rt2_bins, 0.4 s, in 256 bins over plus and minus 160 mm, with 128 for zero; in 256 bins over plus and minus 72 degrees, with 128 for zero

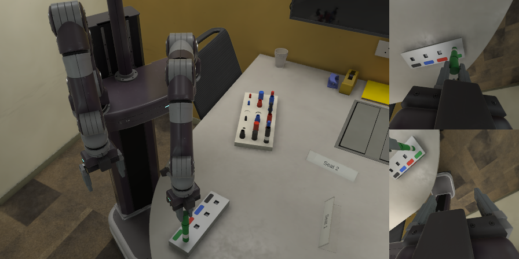R 342 -264 318, 0 0 -100, 0 -100 0, 94. L 491 -80 173, 0 0 -100, -3 -100 0, 24. Base. Camera 1148 -443 1184, -64 40 -65, 54 84 -1

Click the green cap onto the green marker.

0 128 128 128 128 128 128 0 127 128 119 128 128 128 255 128 128 128
